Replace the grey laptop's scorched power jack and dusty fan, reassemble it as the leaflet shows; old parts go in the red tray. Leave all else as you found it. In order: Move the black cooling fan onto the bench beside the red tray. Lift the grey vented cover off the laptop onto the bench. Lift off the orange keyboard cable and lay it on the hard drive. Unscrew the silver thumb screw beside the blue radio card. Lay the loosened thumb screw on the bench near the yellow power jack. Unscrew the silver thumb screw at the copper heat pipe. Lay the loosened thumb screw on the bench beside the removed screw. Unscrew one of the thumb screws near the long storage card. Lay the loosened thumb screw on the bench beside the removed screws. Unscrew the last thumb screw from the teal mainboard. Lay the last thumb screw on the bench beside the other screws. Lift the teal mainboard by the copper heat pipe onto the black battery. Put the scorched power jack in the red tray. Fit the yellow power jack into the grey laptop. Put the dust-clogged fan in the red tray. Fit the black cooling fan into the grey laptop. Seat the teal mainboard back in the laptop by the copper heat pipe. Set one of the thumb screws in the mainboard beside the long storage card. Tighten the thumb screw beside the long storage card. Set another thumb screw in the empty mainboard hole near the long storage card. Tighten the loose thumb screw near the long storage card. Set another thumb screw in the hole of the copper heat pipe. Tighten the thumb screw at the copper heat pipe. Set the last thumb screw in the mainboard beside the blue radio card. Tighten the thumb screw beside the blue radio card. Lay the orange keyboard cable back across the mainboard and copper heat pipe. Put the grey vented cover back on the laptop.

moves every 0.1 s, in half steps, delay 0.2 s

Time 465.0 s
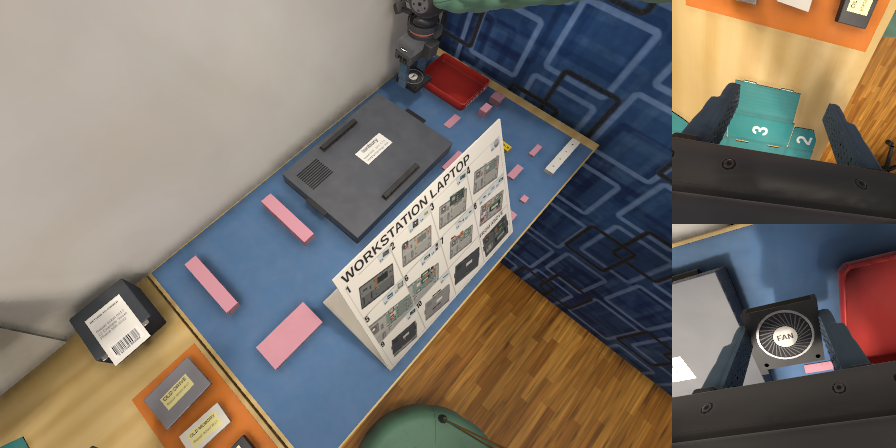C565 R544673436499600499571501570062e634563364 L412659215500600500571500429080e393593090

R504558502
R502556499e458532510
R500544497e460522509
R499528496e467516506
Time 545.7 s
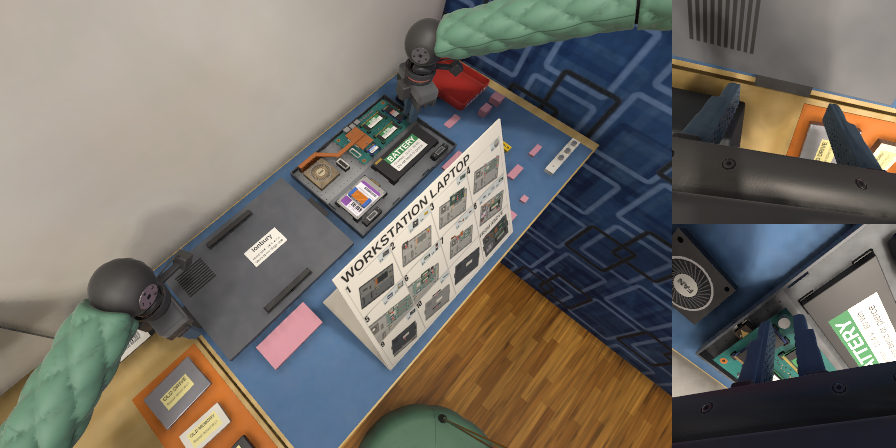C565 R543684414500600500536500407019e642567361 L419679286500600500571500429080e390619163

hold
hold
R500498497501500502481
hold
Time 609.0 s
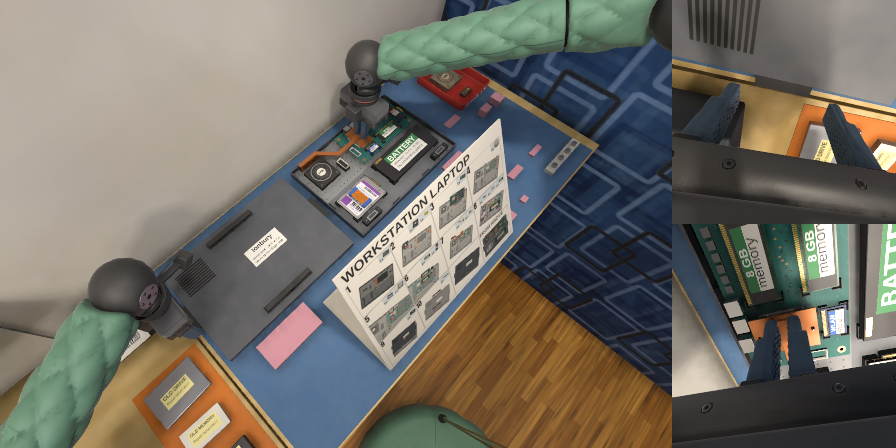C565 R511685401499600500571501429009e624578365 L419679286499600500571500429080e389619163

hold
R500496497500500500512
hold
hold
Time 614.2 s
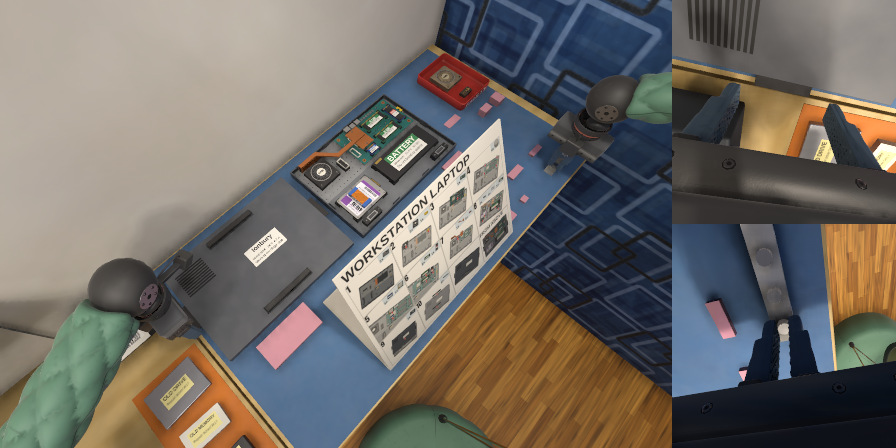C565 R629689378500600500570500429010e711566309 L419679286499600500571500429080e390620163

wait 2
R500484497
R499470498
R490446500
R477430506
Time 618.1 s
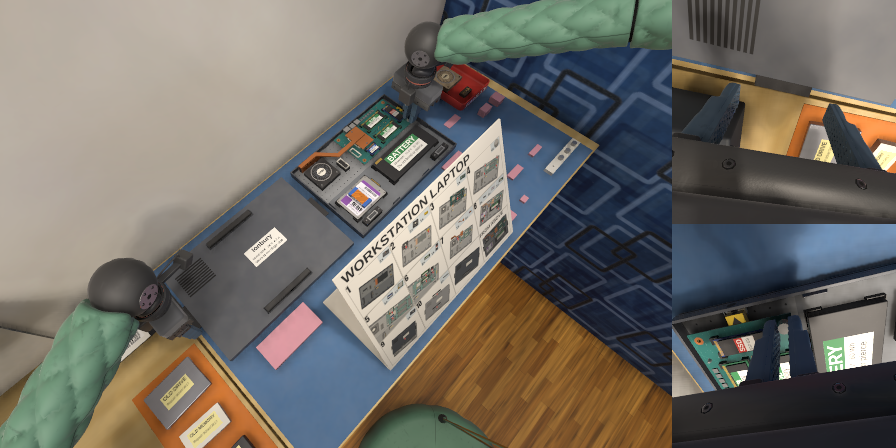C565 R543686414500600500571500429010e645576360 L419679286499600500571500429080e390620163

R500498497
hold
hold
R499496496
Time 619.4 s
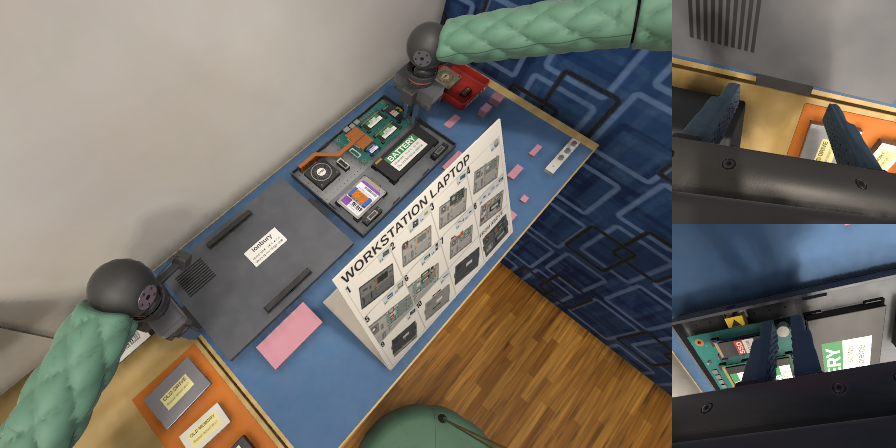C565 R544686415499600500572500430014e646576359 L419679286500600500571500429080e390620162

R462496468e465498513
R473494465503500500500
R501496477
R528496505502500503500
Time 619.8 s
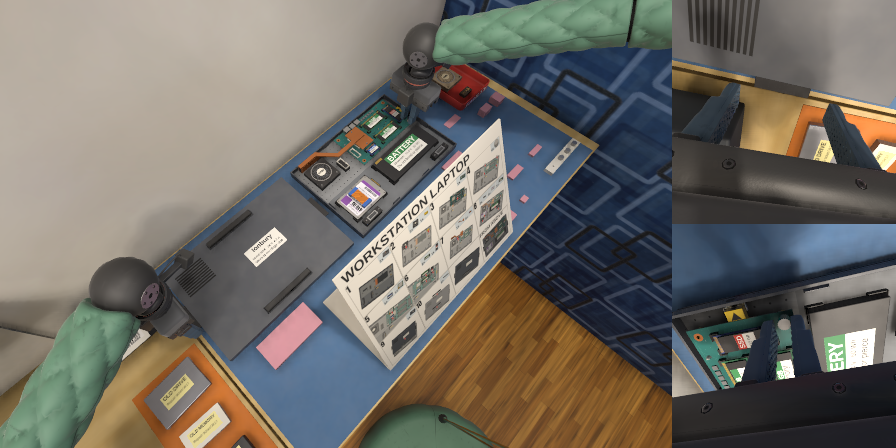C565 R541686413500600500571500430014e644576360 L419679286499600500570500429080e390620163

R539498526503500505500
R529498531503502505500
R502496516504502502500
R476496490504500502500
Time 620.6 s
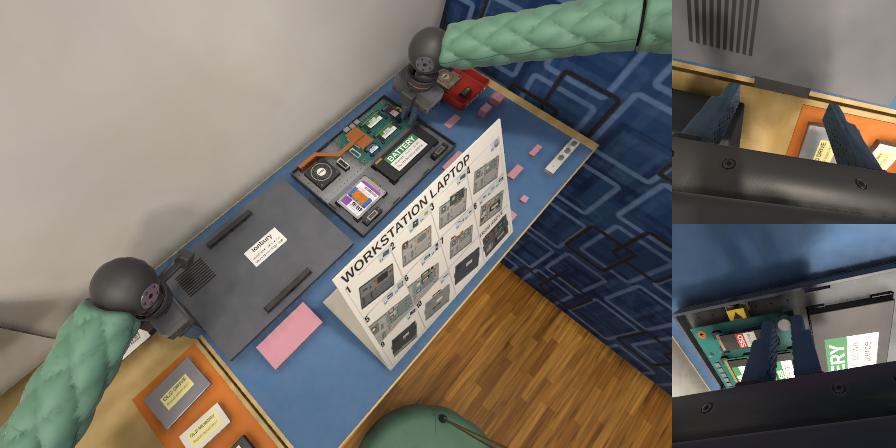C565 R541686413495600505571507430014e647576359 L419679286499600500570500429080e389620163

R539498526503500505500e509496496
R528496529505502504500
R502496516505502504500
R476494490505500504500
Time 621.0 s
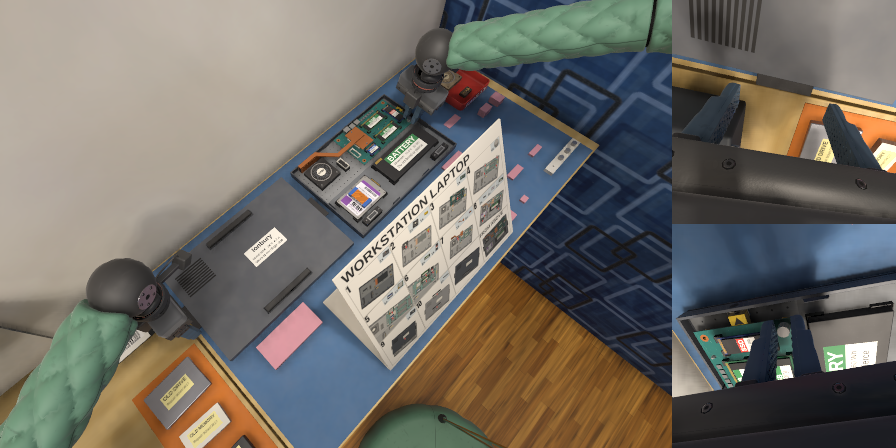C565 R544686415491599508571512430014e651575358 L419679286500600500571500429080e389620163

R462496468504500502500
R474498467504500502500
R499498478503500505500
R528500505502500503500
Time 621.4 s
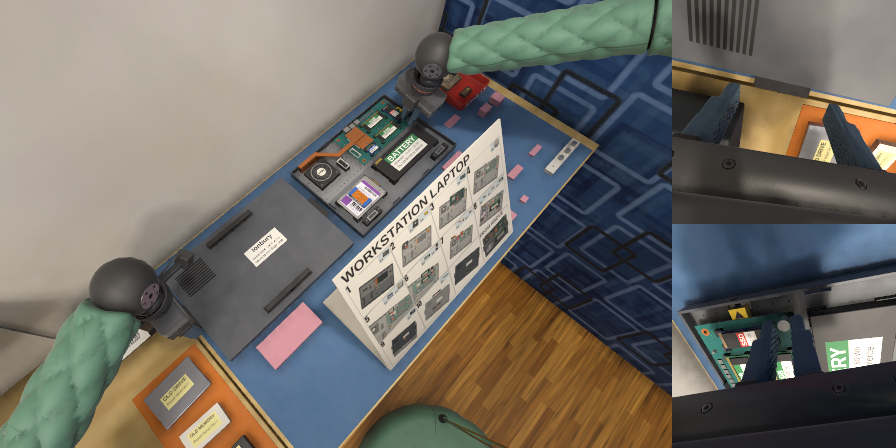C565 R542686414489599511570515430014e651576358 L419679286499600500570500429080e390620163

R539498526
R527496527
R502494516
R475492489
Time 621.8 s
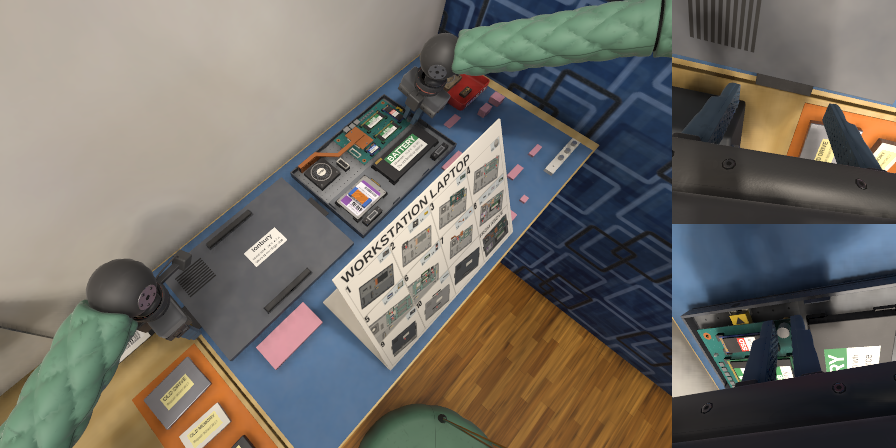C565 R544686415487598512570518431014e654576356 L419679286500600500571500429080e389620163

R462494468e464500516
R473496465
R499498478
R525498504
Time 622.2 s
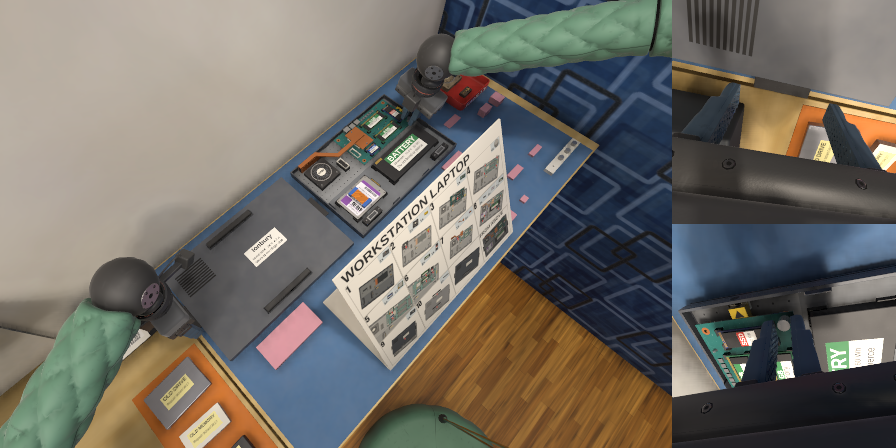C565 R541686413488599512570517431014e652576357 L419679286499600500570500429080e389620163

R539498526
R528496529
R502494516
R476494490
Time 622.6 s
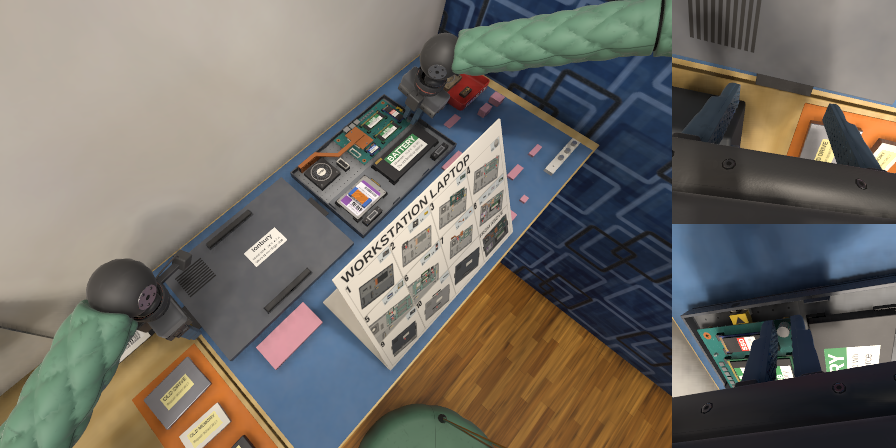C565 R544686415487598512570518431014e654576356 L419679286500600500571500429080e389620163

R462494468
R472496464
R498498477
R524498503e502496499
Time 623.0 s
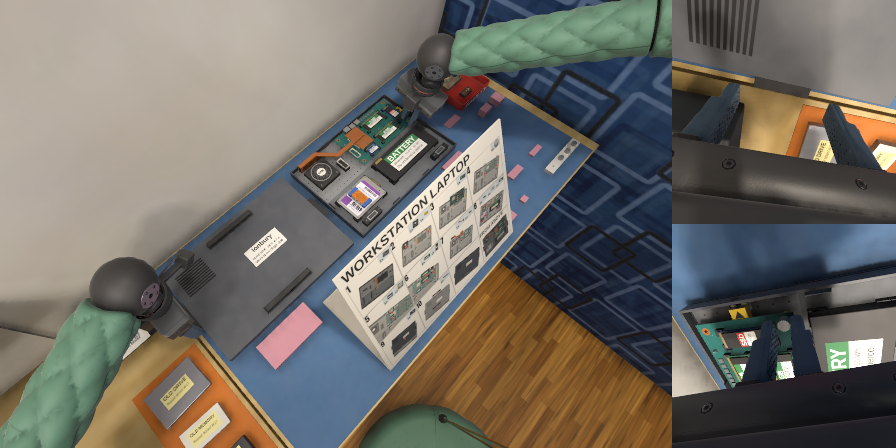C565 R541686413488599512570517431014e652576357 L419679286499600500570500429080e389620163

R535498522
R535498522
hold
hold
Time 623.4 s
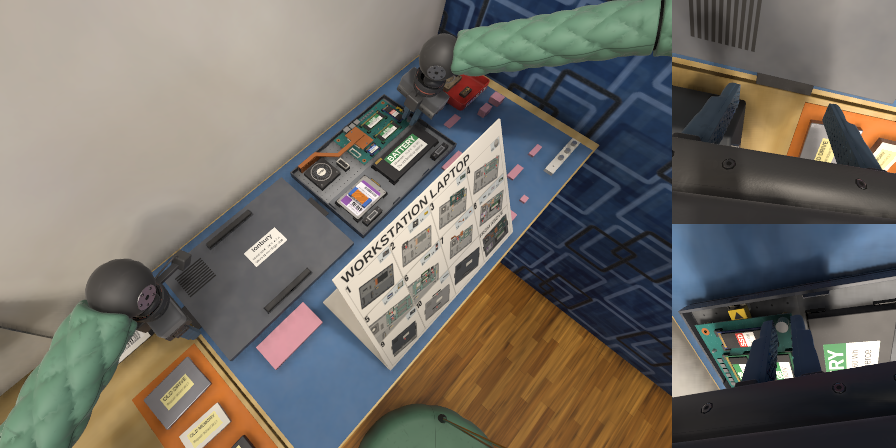C565 R544686414487598512570518431015e653575356 L418679286500600500571500429080e390619162

hold
R500496500
R492496503
R480496492
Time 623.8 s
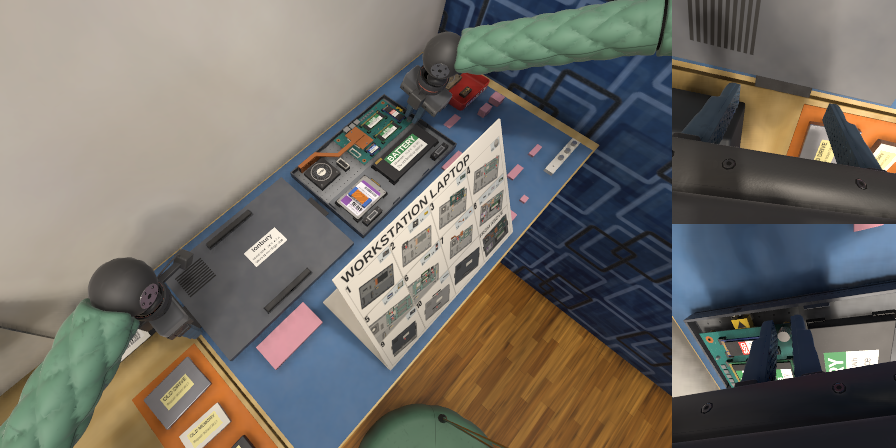C565 R545686415487598513570518431014e654576356 L419679286499600500571500429080e390620163

R473496475
R480496472
R499498481
R523498505
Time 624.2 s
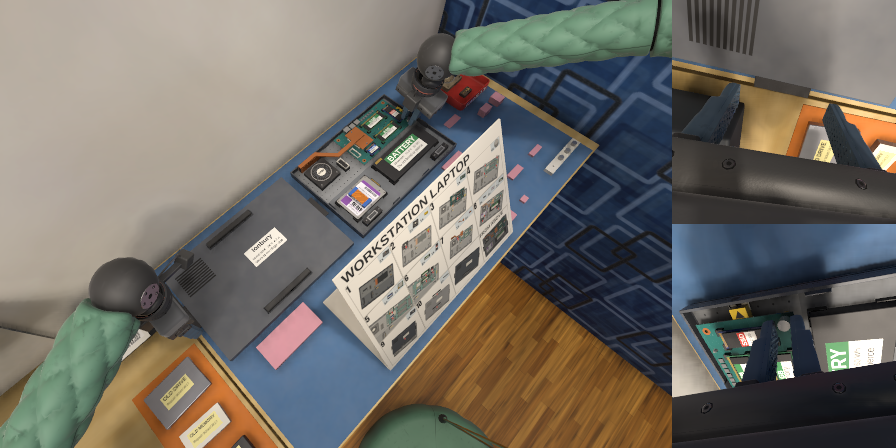C565 R541686413488598512570517431014e652576357 L419679286499600500570500429080e390620163

R533498523
R525496524
R502494513
R479494491e464502516
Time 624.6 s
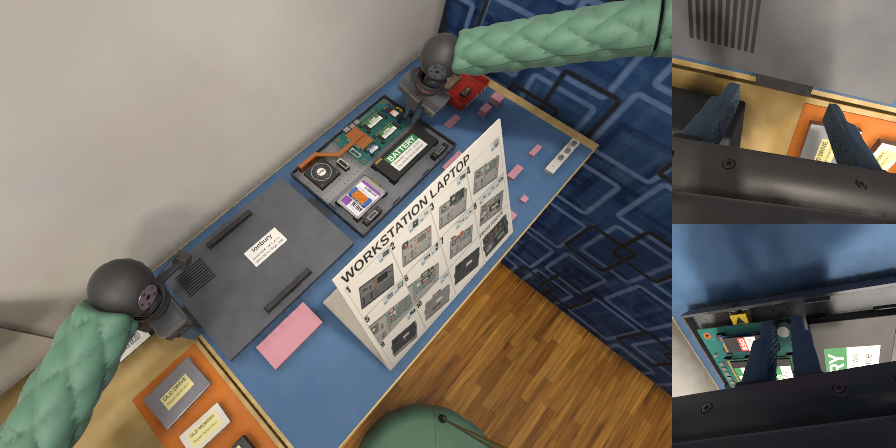C565 R544686415487598512570518431014e654576356 L419679286500600500571500429080e390620163

R467496472e464500516
R473496470497500495500
R494496482490498490500
R512494499484488484500
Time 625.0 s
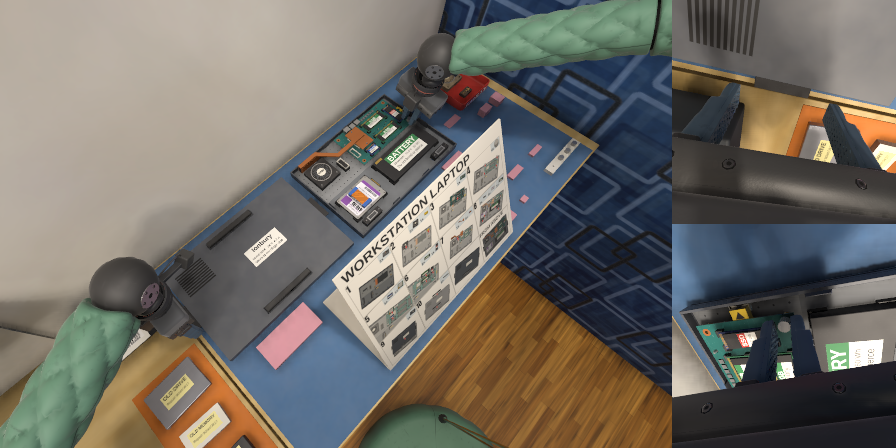C565 R542686413488599512570517431014e652576357 L419679286499600500570500429080e390619163

R515494511483472483500
R510494510491438487500
R507496503498414494500e473504510
R502496496500438500500
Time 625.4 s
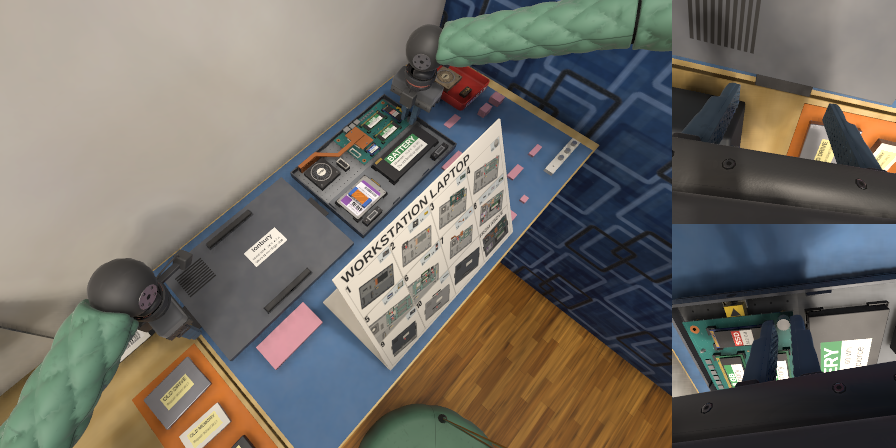C565 R543686414499600500582501442014e646576359 L419679286500600500571500429080e390620163

R499496496500476500500
hold
R499496498500500500486
R500496497
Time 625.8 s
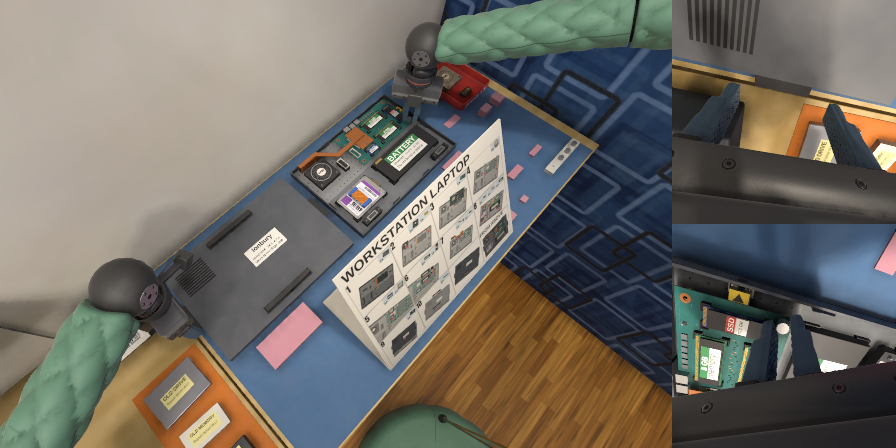C565 R543686414500600500597500475014e645576360 L419679286499600500571500429080e390619163

hold
hold
R500496497502508499500
R500496497502546499500
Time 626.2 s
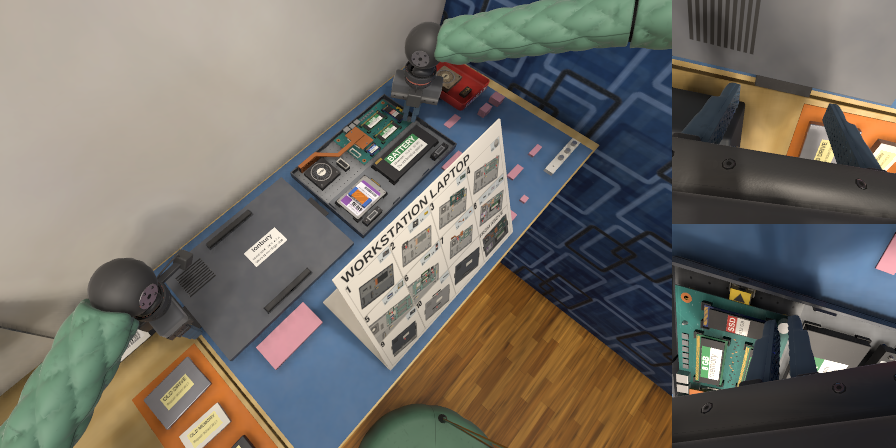C565 R543686414500600499597500475010e645576360 L419679286500600500571500429080e390619163

R500496497500588500500e480508507
R500496497500608500500
R500496497500606500500e480506507
R500496497500576500500
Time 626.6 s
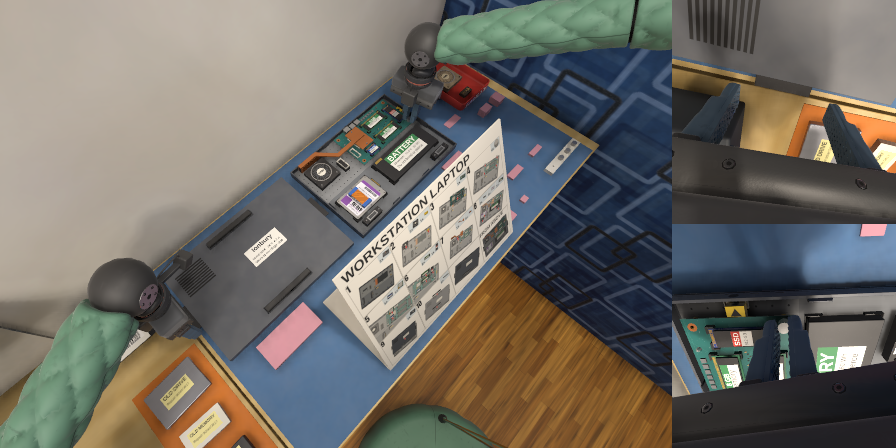C565 R543686414500600500577500436010e645576360 L419679286499600500571500429080e390619163

R500496497500546500510
R500496497500522500504
hold
hold
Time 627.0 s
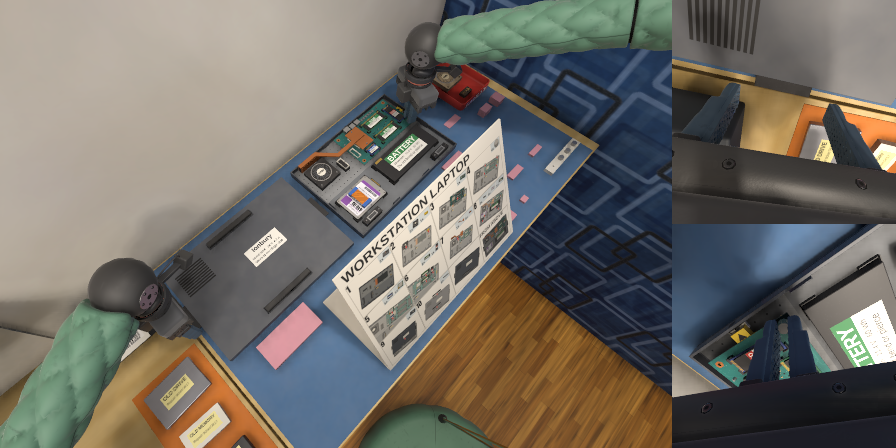C565 R543686414500600500538500407018e645576360 L419679286499600500571500429080e390619163

hold
R500490497
R501484494
R503488488
R506494484
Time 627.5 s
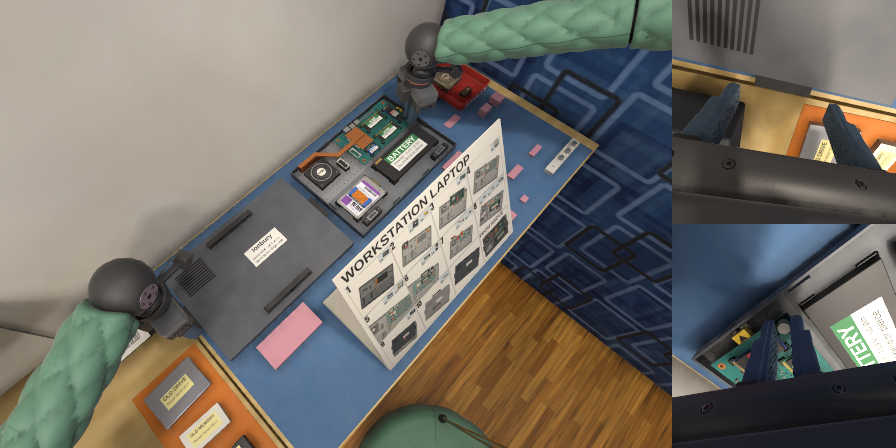C565 R543685414500600500536500407013e645576360 L419679286499600500571500429080e390619163

R505500487
R503504493
hold
hold
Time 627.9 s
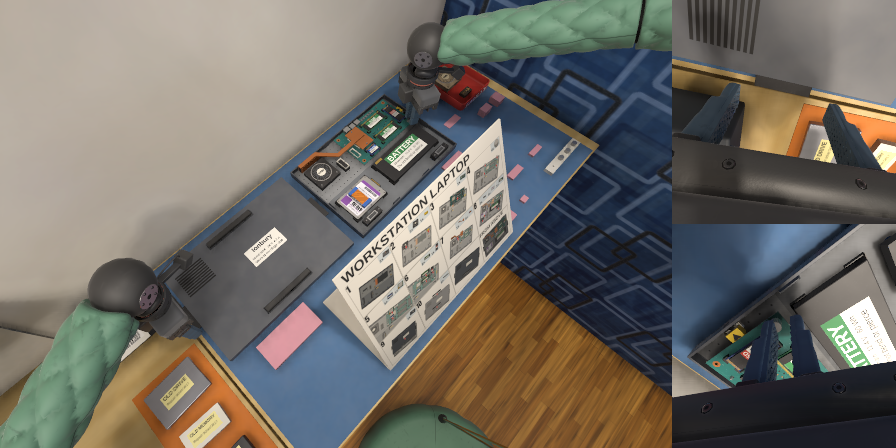C565 R544685412500600500536500407013e647576359 L419679286499600500571500429080e390619163

hold
R500490497
R505480497500500500505
R529468489500496500500
R556460479500492500500
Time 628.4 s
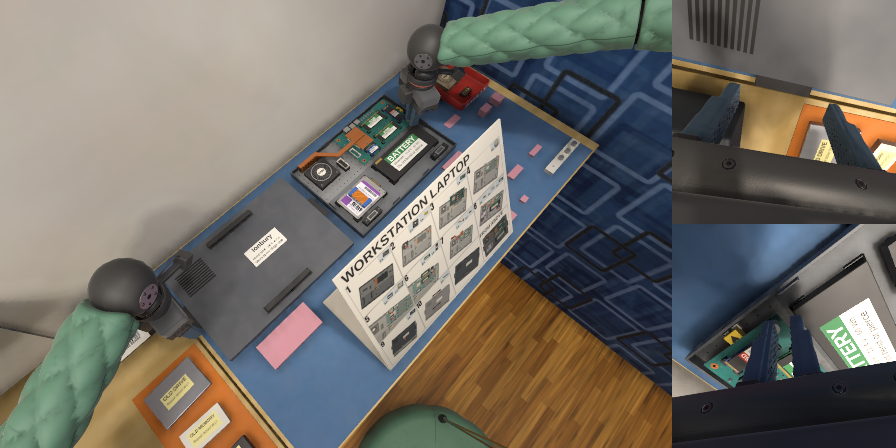C565 R544685412500600500536500407013e647576359 L419679286499600500571500429080e390619163

R581470469500490500500e563484472
R598486465500488500500e567488467
R606496463500486500500
R605498464500486500500
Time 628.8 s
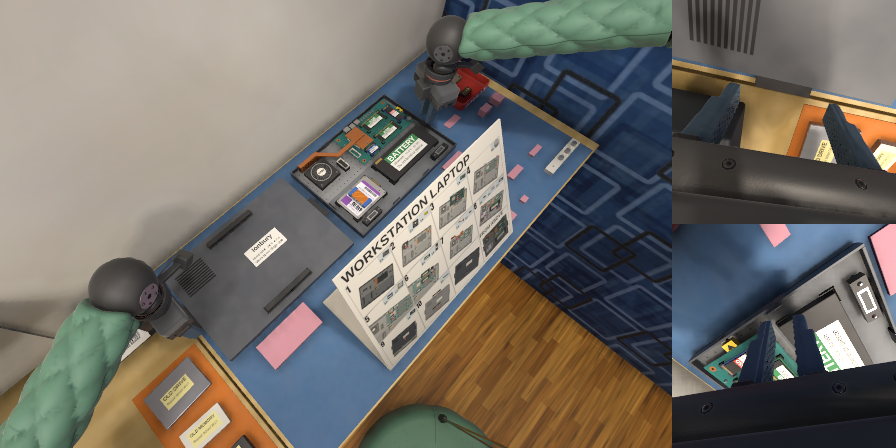C565 R555679409500600500541500409018e659573354 L419679286499600500571500429080e390619163

R602498464500486500500
R602496464500486500500
R604496463500486500500
R606498463499486498500
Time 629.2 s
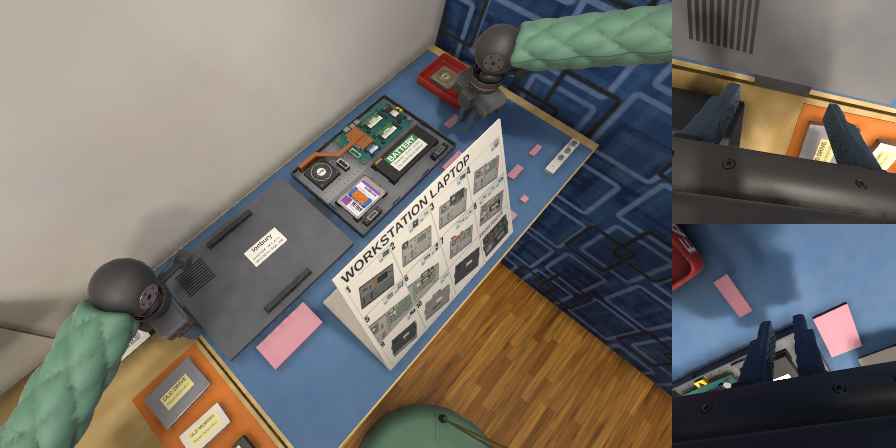C565 R575679402499600500549500413018e678571342 L419679286499600500571500429080e390620163

R606496463499486498500
R604496463500486500500
R604498463500488500500e553494437
R604498463500486500500e551496434
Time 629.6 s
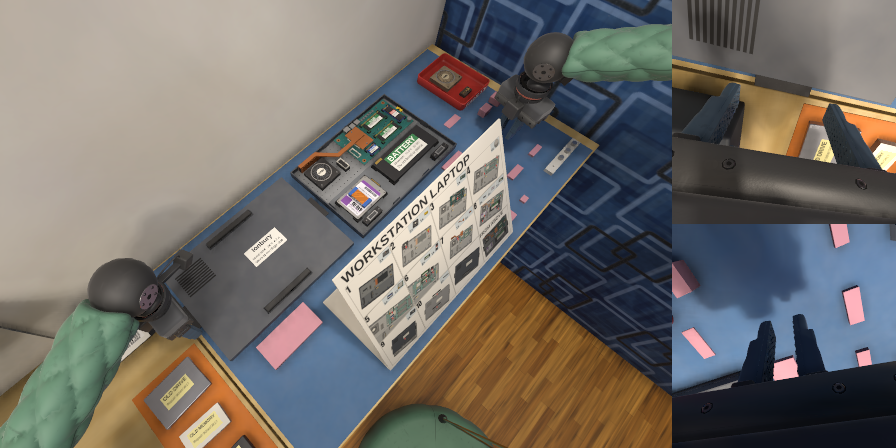C565 R601679394500600500559500420018e695568328 L419679286499600500571500429080e390620163

R603496466500484500500e548494433
R597500467500486500500e541490444
R572518473500490500500e521496470
R540534484
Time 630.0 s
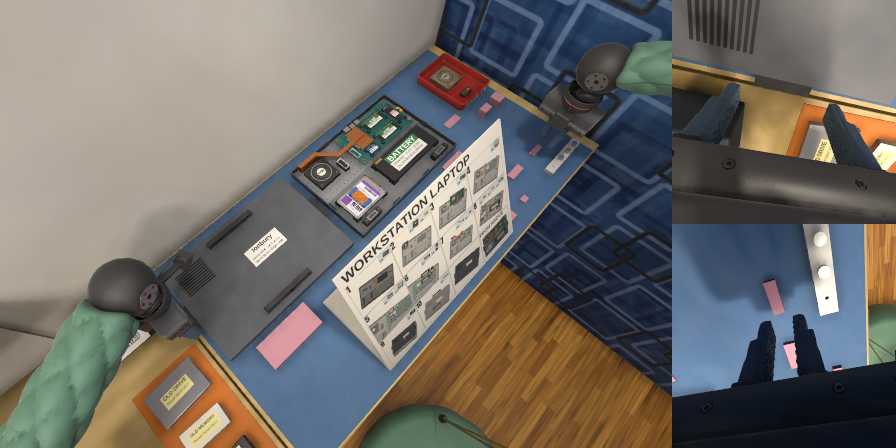C565 R624679387499600500568500426018e709566312 L419679286499600500571500429080e390620163

R515524494
hold
hold
hold
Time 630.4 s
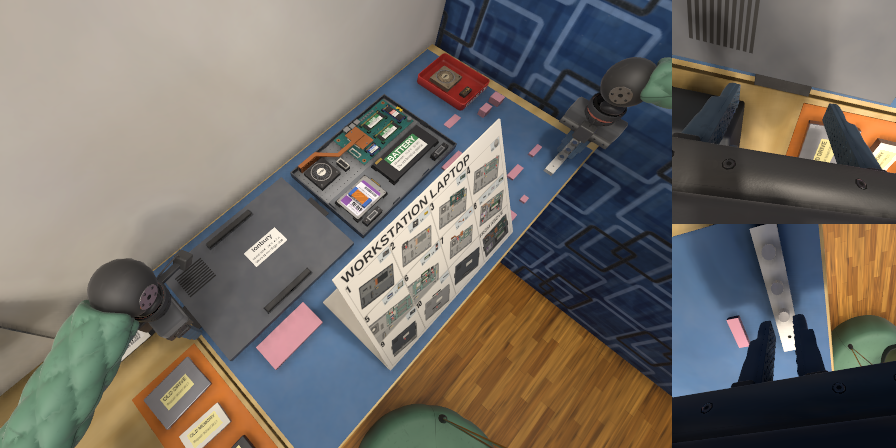C565 R634684384499600500571500430018e713565306 L419679286499600500571500429080e390620163

R502506496502502499500
R500518497
R499522498
R500516500
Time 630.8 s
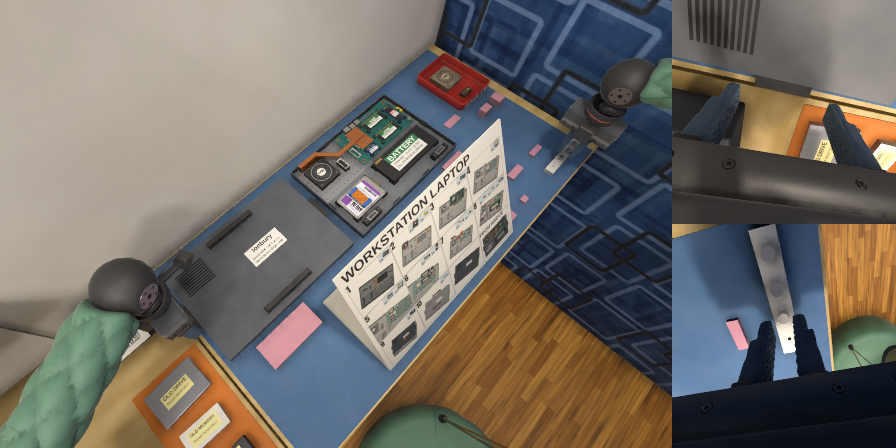C565 R635685384500600500571500429018e713565306 L419679286499600500571500429080e390620163

R500506497
hold
hold
R500496497500500500481
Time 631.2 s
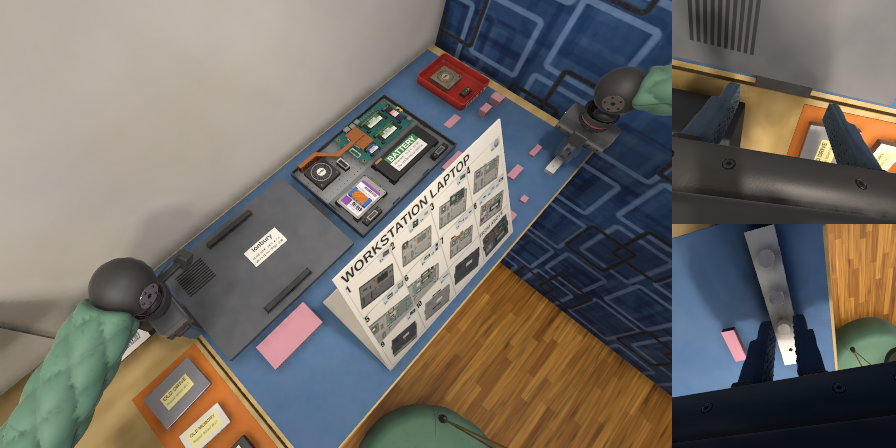C565 R635689384500600500570500429018e711565309 L419679286500600500571500429080e390620163

hold
hold
hold
hold
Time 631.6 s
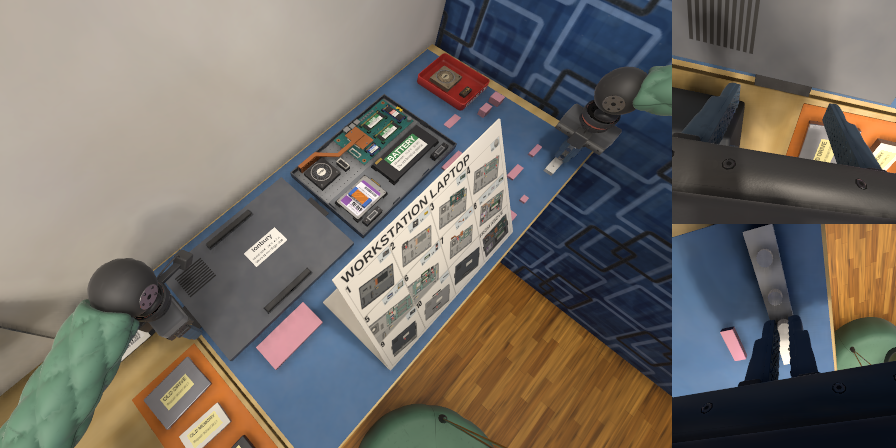C565 R635689384500600500570500429010e711565309 L419679286499600500571500429080e390620163

hold
R499486498
R497470500
R490446503e505504497
R477430506e502508499
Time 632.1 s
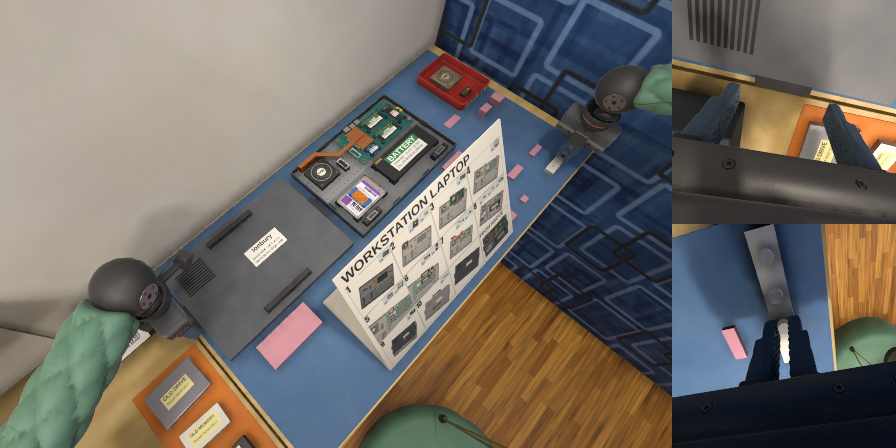C565 R635688384500600500570500429010e711565308 L419679286499600500571500429080e390620163

R451442518
R425466529
R409486538
R404496541
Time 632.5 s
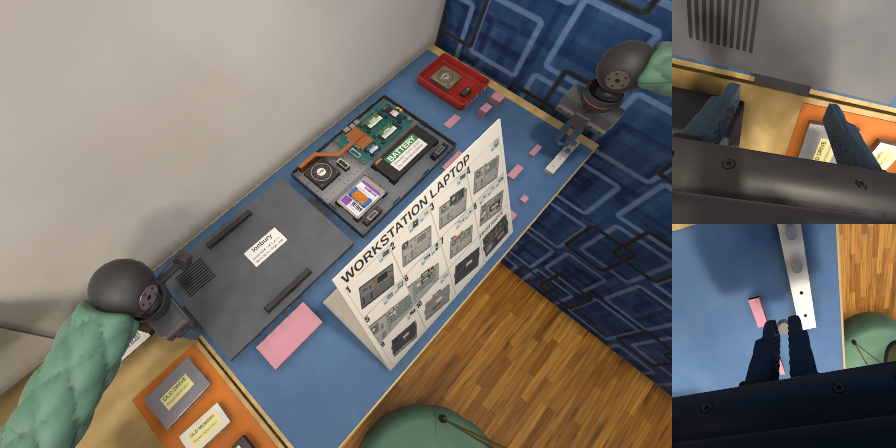C565 R626676387500600500570501429010e712566308 L419679286499600500571501429080e390620163

R404498541
R406496537
R404494537
R402494538
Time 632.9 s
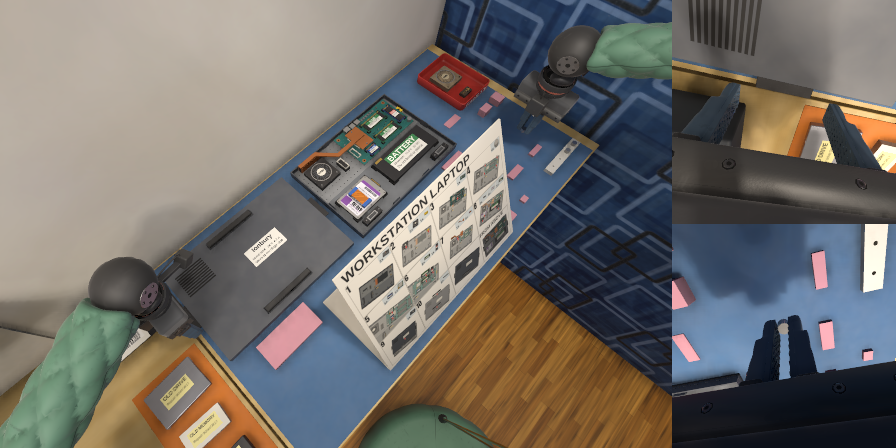C565 R606676396500600500570500429010e699568324 L419679287500600500571500429080e390620163

R406494540
R401496541
R403498540503498500500e408506571
R403496540e403506564
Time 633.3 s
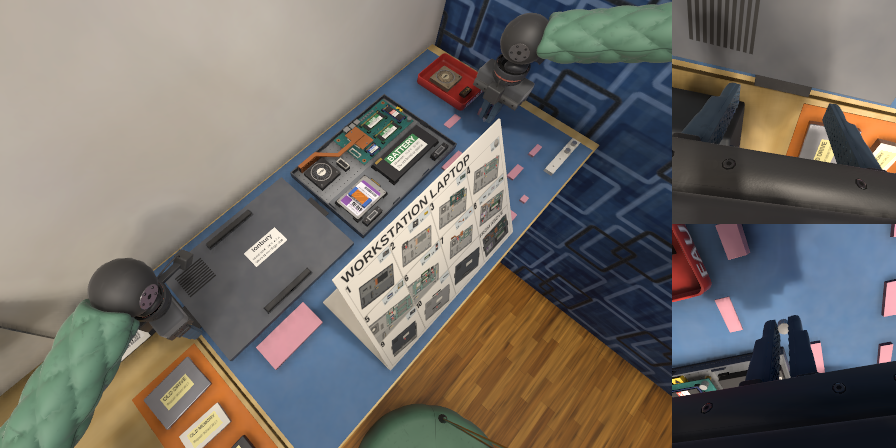C565 R584675405500600500570500429010e684570338 L419679286499600500571500429080e390620163

R401490544e398508563
R402496538e399506558
R403496540501500502500
R406494540
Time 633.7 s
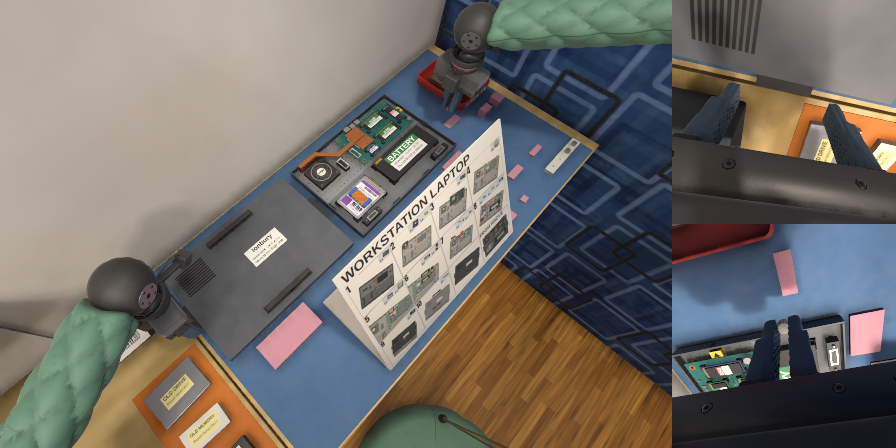C565 R563676414500600501571500429010e666571350 L419679286499600500571500429080e390619163

R405496539
R408498536e387512541
R414502534
R423508530
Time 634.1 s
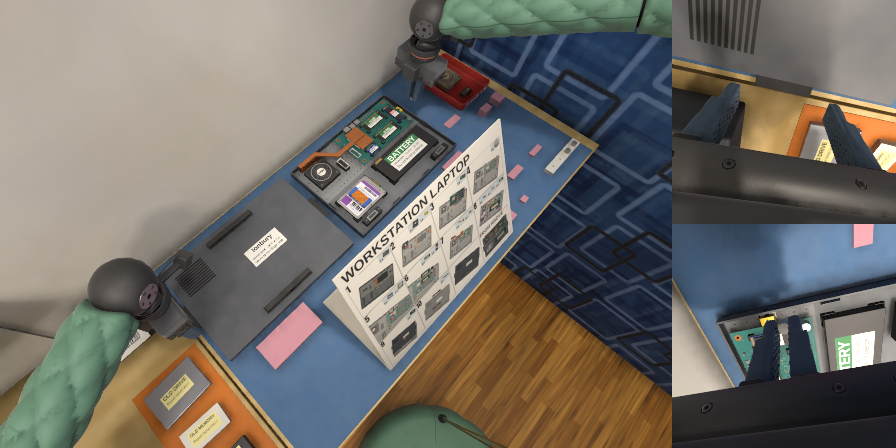C565 R542676423500600500571501429010e646574360 L419679286499600500571500429080e390620163

R450528519
R475538510
R492526503
hold
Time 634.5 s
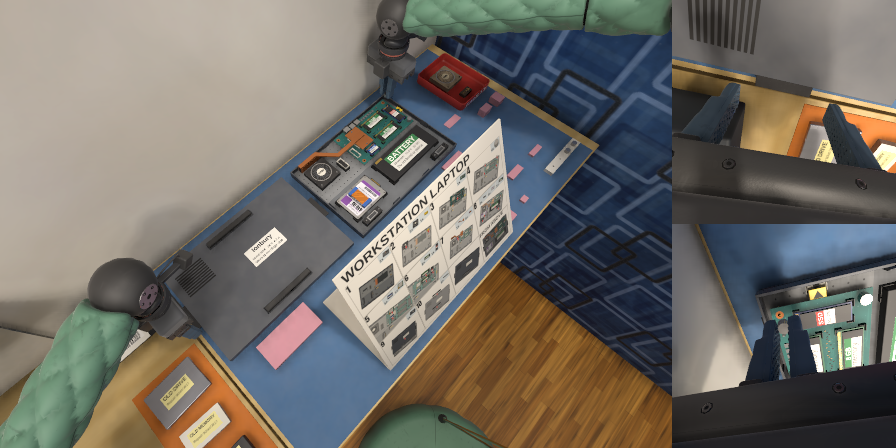C565 R528680429500600501571501429010e629576365 L419679286500600500571500429080e390620163

R500496497
hold
hold
R500502497
